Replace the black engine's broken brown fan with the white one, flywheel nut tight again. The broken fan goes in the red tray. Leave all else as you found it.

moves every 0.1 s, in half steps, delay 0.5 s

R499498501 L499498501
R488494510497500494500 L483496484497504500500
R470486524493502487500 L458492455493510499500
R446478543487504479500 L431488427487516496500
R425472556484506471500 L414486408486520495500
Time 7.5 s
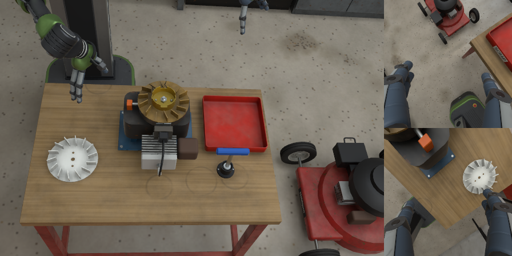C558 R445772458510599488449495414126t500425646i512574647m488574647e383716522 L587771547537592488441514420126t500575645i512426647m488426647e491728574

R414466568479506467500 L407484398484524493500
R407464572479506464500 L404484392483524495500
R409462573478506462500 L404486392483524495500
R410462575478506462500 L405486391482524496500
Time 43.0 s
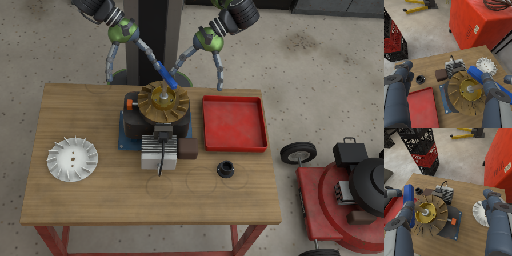C558 R482738451529564429407500463126t500425645i512574647m488574647e433738561 L526738438476565427405500531126t500575646i512426647m488426647e546739551

R423504443 L597504553
R440498426 L585500585
R466498414 L552500612
R497498411 L510498618t500500499
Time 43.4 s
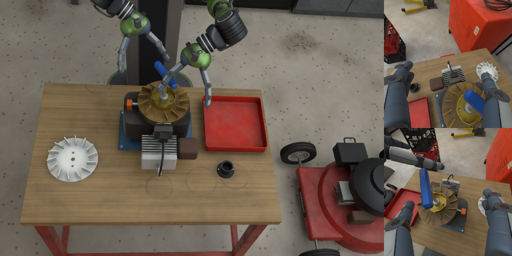C558 R486745458528565429407500463126t500425645i512574647m488574647e429736569 L521745431477565427405500531126t500575646i512426647m488426647e546738547

R525498414 L471498609
R552498432 L442498585
R573498454 L421500554t500501500
R556488487 L445488516
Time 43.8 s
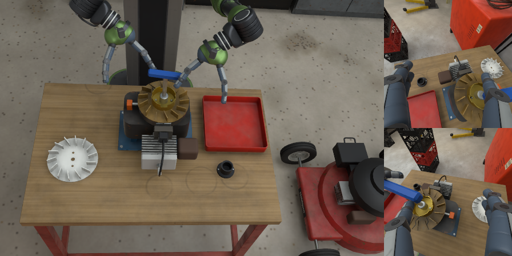C558 R476746445529564429407500462126t500425645i512574647m488574647e434738561 L535746444476564427405500531126t500575646i512426647m488426647e545739556

R503470524 L498468475
R466456563 L534454435
R460450597 L531450401
R490460614 L496462384
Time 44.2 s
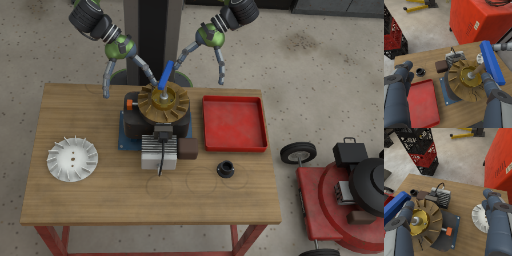C558 R482746435529565429407500463126t500425645i512574647m488574647e436739548 L527746456477564427405500530126t500575645i512426647m488426647e542736572

R529478618 L453478382
R550510599 L435508403
R550548565 L439546439
R522558529 L471560473
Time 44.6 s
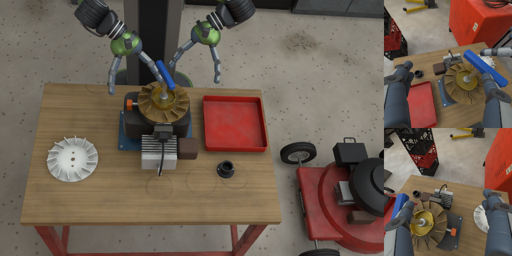C558 R482741441529564429407500463126t500425645i512574647m488574647e435739552 L528741449477564427405500531126t500576645i512426647m488426647e544738562

R480544502 L513544497
R450518482 L549520513
R437504466 L572504524
R449500465 L565500526
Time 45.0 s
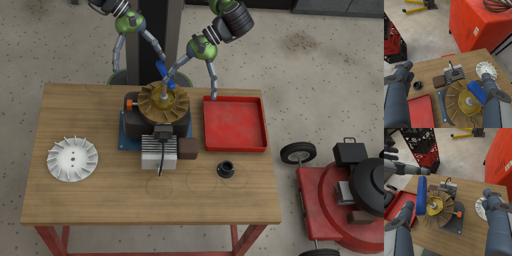C558 R487740457528565429407500463126t500425645i512574647m488574647e430737567 L521740432477565427405500531126t500576645i512426647m488426647e546738546

R468500476 L541500519t500499500
hold
hold
R497498503
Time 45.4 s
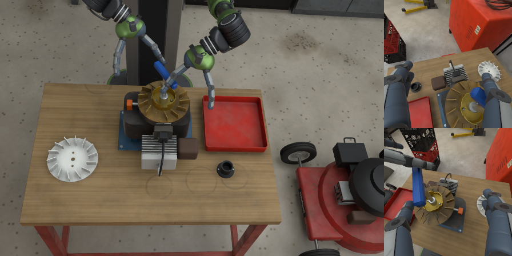C558 R482746456529564429407500462126t500425645i512574647m488574647e431736569 L525746432477564427405500531126t500576645i512426647m488426647e546739548

L500498503
hold
hold
R500484506t500509500i500492500m500492500 L498484499
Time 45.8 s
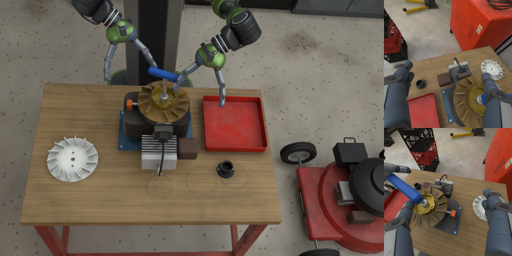C558 R478746453529565429407500462126t500425645i512574647m488574647e433737567 L530746434476564427405500531126t500575645i512426647m488426647e546739550

R497468510t500512500i500488500m500488500 L494470498
R480452515t500511500i500489500m500489500 L481454505499500502500
R459448515t500511499i500490499m500490499 L460450519497500503500
R425460505t500511500i500489500m500489500 L436460542495500506500
R399478496500502500500i500495500m500495500 L416478565494500508500
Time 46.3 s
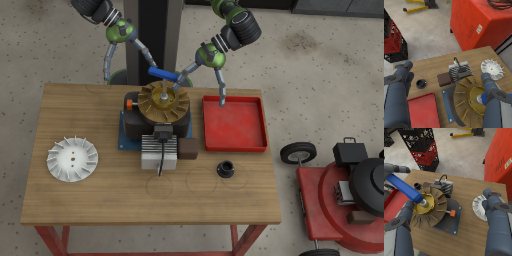C558 R478746453529565429407500463126t500425645i512573647m488573647e433737567 L531746434477564427405500531126t500575645i512426647m488426647e546739549

R389502493504508501500t500508501i500494501m500494501 L405492579492500509500
R395520495509516502500t500503500i500497500m500497500 L405500582491500511500
R423534501516526503500t500507500i500494500m500494500 L424516569
R454542505520534504500t500519499i500486500m500486500 L448534550495500506500
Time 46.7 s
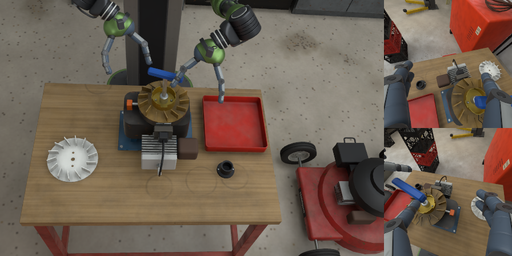C558 R474739454529564429407500463101t500440646i512558647m488558647e434737566 L527739435476564427405499530126t500575645i512426647m488426647e546739550

R481546510522538505500t500503500i500499500m500499500 L471546528
R498548514522538505500t500494500 L488546514
R507548514522536505500 L496534505
R511544515520534504500
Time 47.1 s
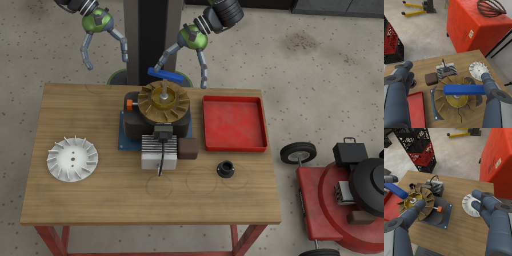C558 R457739453525566430406501467086t500448646i512552647m488552647e438737565 L512738447474560424405496530126t500575645i512426647m488426647e547738565

R511536512516528503500
R508526509512522502500
R505516507507514501500
hold
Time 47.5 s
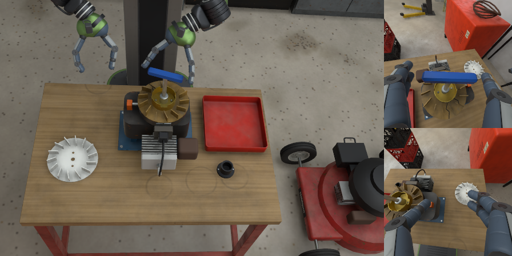C558 R453747455510575435401501487079t500452646i512548647m488548647e437736569 L507745451473558423405495530126t500575645i512426647m488426647e548737571

R502504504503504500500
hold
R500500503
hold
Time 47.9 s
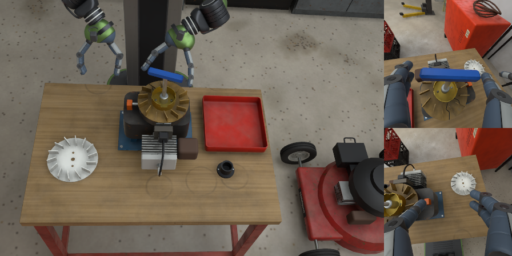C558 R455753456499581441400500503084t500449646i512550647m488550647e435736571 L507746451472558423405495530126t500575645i512426647m488426647e548737572

hold
L497498503497496497500
L493498505497492495500
L491498505496488492500
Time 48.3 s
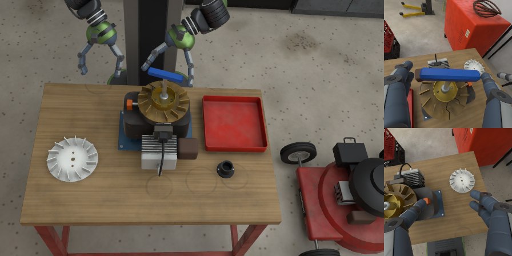C558 R455754457497582443400500505084t500449646i512550647m488550647e434736571 L507746451472558423405495530126t500575645i512426647m488426647e548737572

L488498505496488492500
hold
L495498503
hold
hold
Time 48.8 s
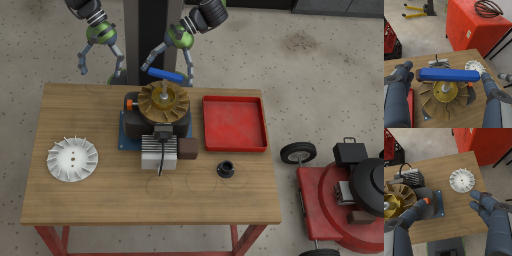C558 R455754457497582443400500505084t500449646i512550647m488550647e434736571 L506746451476558422404497527126t500575645i512426647m488426647e549736573

Lt500495500i500504500m500504500
Lt500488500i500512500m500512500
Lt500488500i500512500
Lt500489500i500511500m500510500
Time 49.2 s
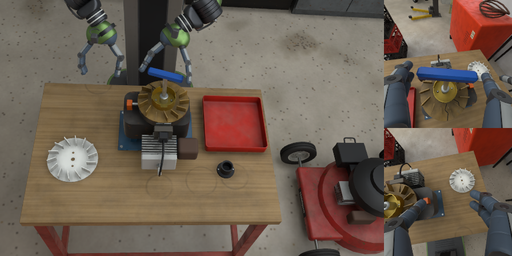C558 R455754457497582443400500505084t500449646i512550647m488550647e434736571 L505746452481557420403500524126t500575645i512426647m488426647e550736573

Lt500490500i500510500m500510500
Lt500490502i500507502m500507502
Lt500478502i500516502m500516502
Lt500467501i500525502m500524502
Lm500525502
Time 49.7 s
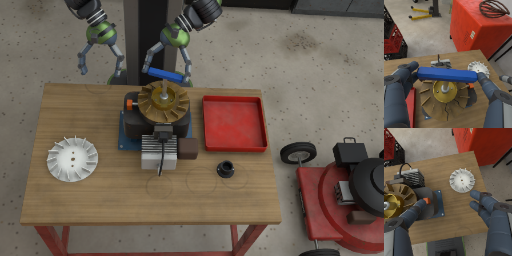C558 R455754457497582443400500505084t500449646i512550647m488550647e434736571 L505746452481557420403500524108t500563645i512438647m488438647e550736573

Lt500467499i500528501m500528501
Li500529501
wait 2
L500490503
R503500500 L500480503
R520502498507506498500 L502468501
R539506497512514495500 L500460500
R563510493519522493500 L500446500500498500500
R580514492525528489500 L504434498
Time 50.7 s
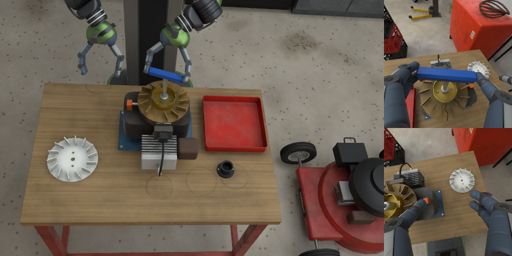C558 R455754457497582443400500505084t500449646i512550647m488550647e434736571 L505746452480557420403500524104t500559645i512438647m488438647e550736573

R590514489527532489500 L530440483500494500500
R594516488529534488500 L561454465500492500500
R596514489529534488500 L589480447500488500500
R596516489530534486500 L607500435500488500500
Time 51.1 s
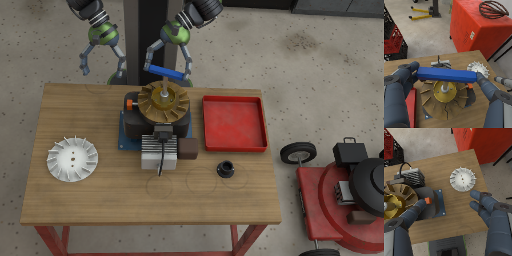C558 R458755456496584446400501509084t500449646i512550647m488550647e433737568 L505741451481557420403500524104t500559645i512438647m488438647e550737571

R594516490530534486500 L615516432500488500500
R593516489530534486500 L617522429498488499500
R593514489530534486500 L617524429498486499500
R593516489529534488500 L617526429498486499500
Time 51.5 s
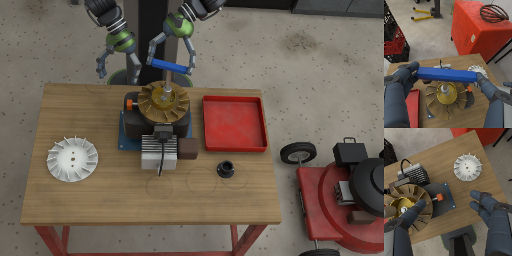C558 R472758454493592461404504527084t500449646i512550647m488550647e433738555 L511733448483557420402500521104t500559645i512438647m488438647e547738565

R589516491529534488500 L615530432500486500500
R580518492526532488500 L612538432500486500500
R558522494521524491500 L608550434500486500500
R535526498514516493500 L601564439498486499500
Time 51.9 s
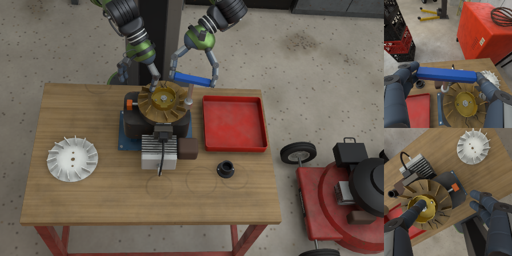C558 R488761453494597478411505546084t500449646i512550647m488550647e439738543 L529735436488557419401499514104t500559645i512438647m488438647e545739556

R516524500508510496500 L588582448498488499500
R504518501 L572600458498488499500
R499512502501502498500 L546618473500490500500
R497508503 L524628487500492500500
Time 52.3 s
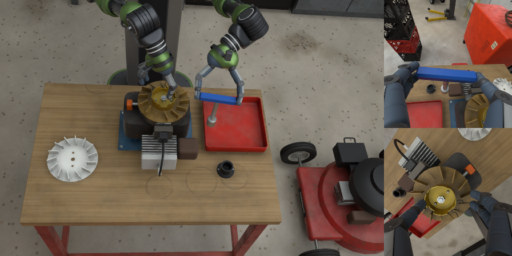C558 R502764451498600495422501562084t500449646i512550647m488550647e446737533 L548741424494557418400499507104t500559645i512438647m488438647e548738546

L508632496500494500500
L500626503501494498500
L496600505
L496570505
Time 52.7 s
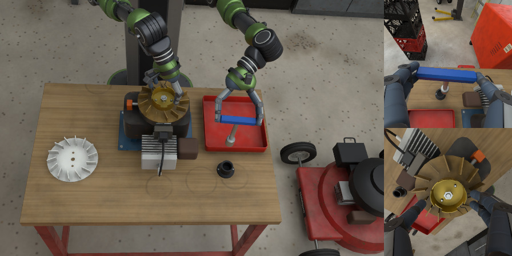C558 R505768451499600500426499567084t500449646i512550647m488550647e447736532 L562755415499557418400499500104t500559645i512438647m488438647e550738541

L497540503
hold
L497506503
hold
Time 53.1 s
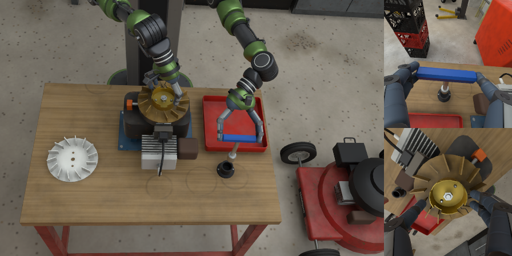C558 R505769451500600500425500567084t500449646i512550647m488550647e447737532 L565776414502557418400499497104t500559645i512438647m488438647e550738541

hold
hold
hold
hold
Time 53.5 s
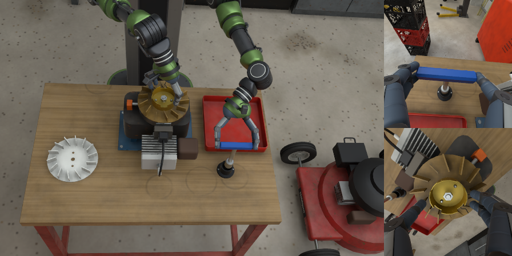C558 R505769451500600500425500567084t500449646i512550647m488550647e447737532 L565784414503557418400500496104t500559645i512438647m488438647e550738541

L497496503
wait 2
L497498503
R499500502 L496504502
R499502502 L496508502
R499504502 L497510500
R497504503 L499510502
R497506503 L499512502
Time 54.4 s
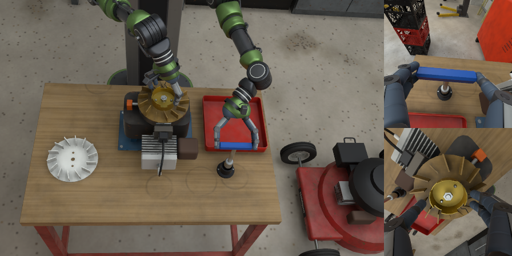C558 R505769451500600500425500567084t500449646i512550647m488550647e447737532 L564784414503557418400500496104t500559645i512438647m488438647e550738541

L497512503
R499504504 L497512503
R499504504 L497512503
R500504503 L499512502
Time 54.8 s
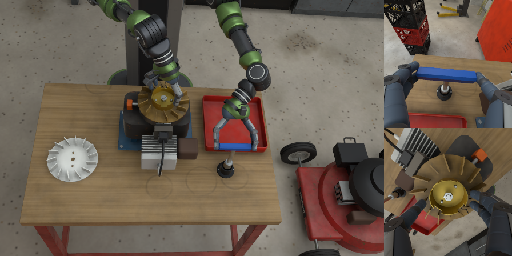C558 R505769451500600500425500567084t500449646i512550647m488550647e446737532 L564786414503557418400500496104t500559645i512438647m488438647e550738540

R499504502 L500512503
R499504502 L500512503
R499504502 L500512503
R497504503 L499512502
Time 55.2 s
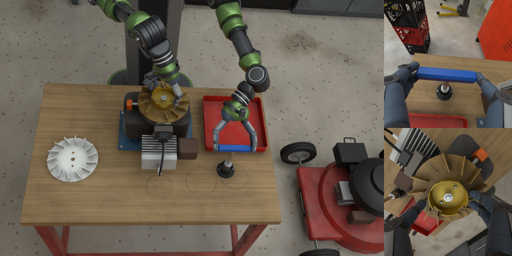C558 R505770451500600500425500567084t500449646i512550647m488550647e446737533 L564789414503557418400500496104t500559645i512438647m488438647e551738540

R497504503 L499510502
L497512503
L497508503
Rt500502500i500499500m500499500 L497504503
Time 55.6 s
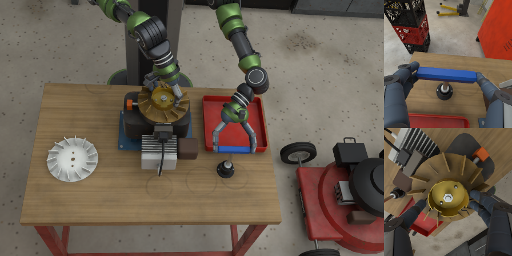C558 R505771451500600500425500567084t500449646i512550647m488550647e446737533 L564791414503557418400500496104t500559645i512438647m488438647e551738539

Rt500506500i500496500m500496500
Rt500510500i500493500m500493500
R499498502t500499500i500501500m500501500
hold
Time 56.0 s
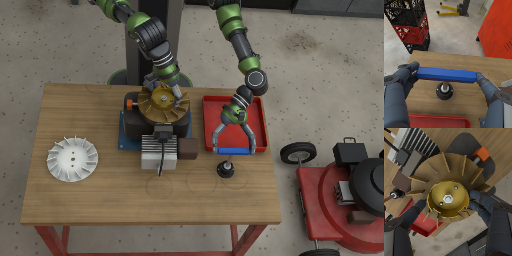C558 R505772451500600500425500567084t500448646i512549647m488550647e446737533 L564793414503557418400500496104t500559645i512438647m488438647e551737539

Rt500495499i500505499m500505499
Rt500496499i500503499m500502499
R499500502t500508500i500492500m500492500 L499500502t500484502i500515502m500514502
R499502502t500512500i500488500m500488500 L499502502t500499500i500500501m500500501
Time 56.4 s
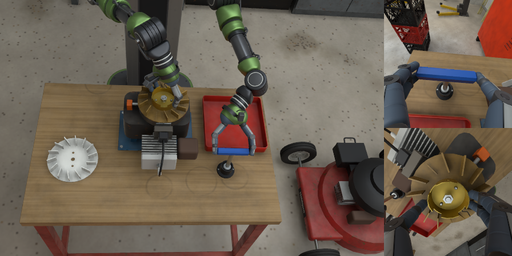C558 R505772451500600500426500567076t500453646i512546647m488546647e446737533 L564793414503557418400500496104t500559645i512438647m488438647e551737539

R499504502t500513500i500488500m500488500 Lt500501500i500498500m500498500
Rt500504500i500497500m500497500 L499500502t500502500i500498500m500498500
Rt500516498i500488499m500489499 Lt500503500i500497500m500497500
Rt500528495i500479497m500480497 L500496500t500509500i500493500m500493500
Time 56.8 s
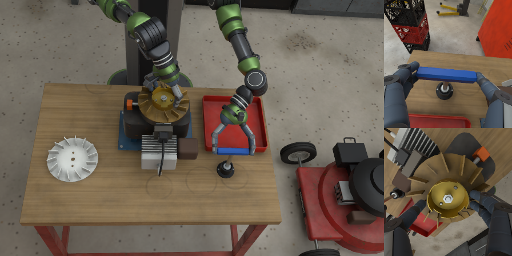C558 R505772451500600500425500567082t500450645i512548646m488548646e446737533 L564793414503557418400500496104t500559645i512438647m488438647e551737539

Rt500531494i500476497m500476497 L499494502i500495500m500495500
Rt500532493i500474496m500474496 L499490502i500499500m500499500
Ri500473496 L497482503i500501500
L499468502
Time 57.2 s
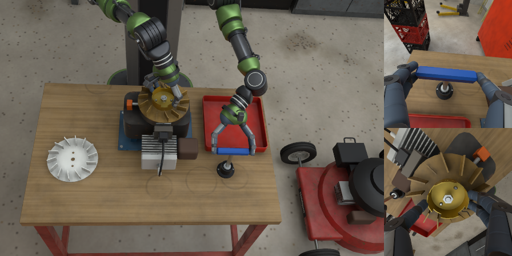C558 R505772451500600500425500567073t500454645i512544647m488544647e446737533 L564793414503557418400500496110t500562645i512435647m488435647e551737539

L499458502
L499452502
L499460502
L499472502
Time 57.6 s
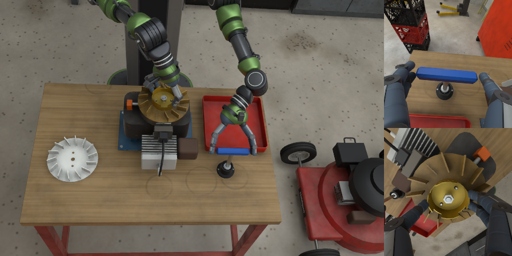C558 R505772451500600500425500567071t500456645i512544646m488544646e446737533 L564792414503557418400500496122t500570645i512431647m488431647e551738539

hold
hold
hold
hold
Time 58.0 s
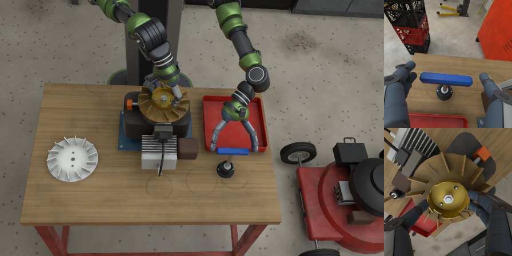C558 R505772451500600500425500567071t500456645i512544646m488544646e446737533 L564786414503557418400500496122t500571645i512431647m488431647e550738540

R497496503 L497484503502496501500t500491501i500508500m500507500
R497490503 L492470504507492504500t500487501i500511500m500511500
R497486503 L481454507517486504500t500488500i500511499m500511499
R497482503 L464448512526480506500t500489499i500511499m500510499
R497478503 L448452519530474507500t500489500i500511500m500511500
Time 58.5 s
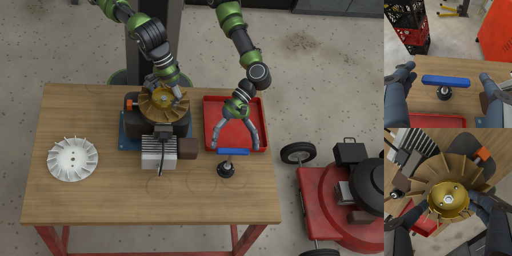C558 R505772451500600500425500567071t500456645i512544646m488544646e446737533 L564784414503557418400500496122t500571645i512431647m488431647e550738540

R499474502 L434462523534470510500t500488500i500513500m500512500
R499462502 L427474528535470511500t500488500i500513500m500513500
R490450502 L423478529536470510500t500489500i500512500m500512500
R459452505 L422480528536470510500t500488500i500512500m500512500
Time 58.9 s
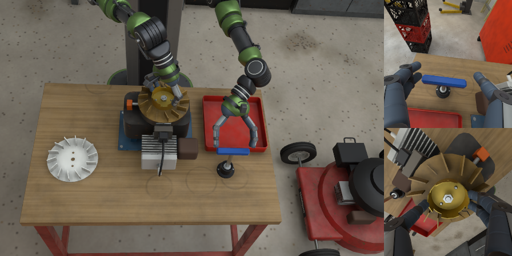C558 R505771451500600500425500567071t500456645i512544646m488544646e446737533 L562779415507564423401498490095t500556646i512444646m488444647e549738542

R421464510 L422480528536468510500t500488500i500512500m500512500
R390480512 L420482530538468511500t500497500i500502500m500502500
R375486515 L419482528538468511500t500488497i500510498m500510498
R368490517 L419482528538470511500t500498500i500501500m500502500
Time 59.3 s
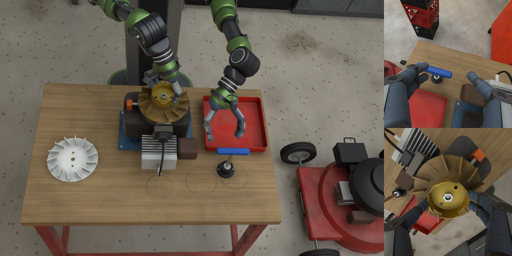C558 R505766451500600500425500567071t500456645i512544646m488544646e447736532 L551774419514578439404497473066t500542646i512459646m488459647e547738543

R365492517 L422482528536470510500t500488498i500509499m500509499
R367496516 L424482528536470510500t500501501i500501501m500501501
R368502514 L424482528536468510500t500493498i500506499m500506499
R372516515 L424482528538468511500t500504501i500498501m500499501
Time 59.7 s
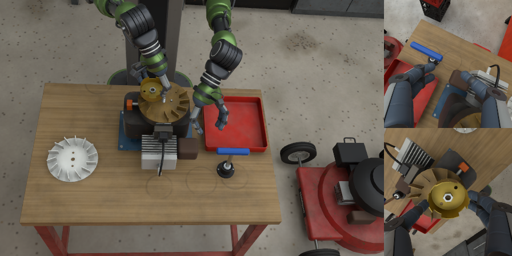C558 R491761452500600500425500567071t500456645i512544646m488544646e442738536 L539772424519589459410499456047t500532645i512468646m488468646e546738539

R375534515 L423482527538470511500
R388556515 L428486526535470511500
R402578511 L435492524532472509500i500499500
R426600511 L453506518525478508500m500499500
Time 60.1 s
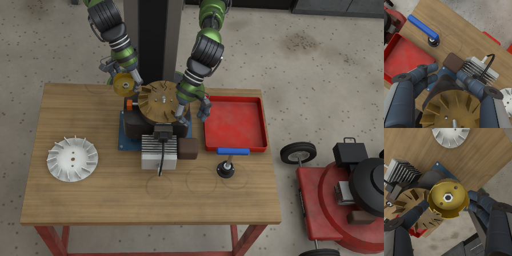C558 R469761454500600500425500567071t500456645i512544646m488544646e437738544 L526769428519596481419505442035t500526644i512474646m488474646e543736532

R447614507 L474520512517486504500
R468624507 L491520505
R486628504
R495630503
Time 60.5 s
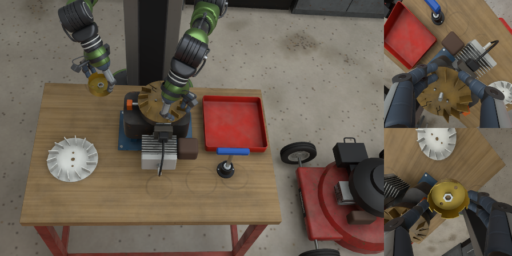C558 R450769456500600500425500567071t500456645i512544646m488544646e436739550 L514767433515599504429513431039t500529645i512472647m488473647e539734523

R499632504
R500628503
R500622503
R500598503
